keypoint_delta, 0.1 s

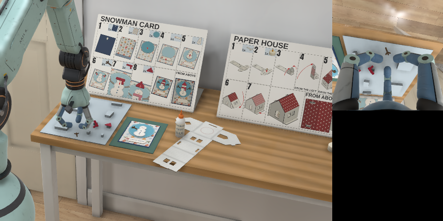R -243 979 1549, 0 100 1, -82 0 58, 26, tips 0 -20 133, 19 11 133, -18 10 133. Base. Camera 1014, 3 50 86, 100 -5 0

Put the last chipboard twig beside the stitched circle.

R498499503500500508500500492t500500499i498498498m503499498 B500500500
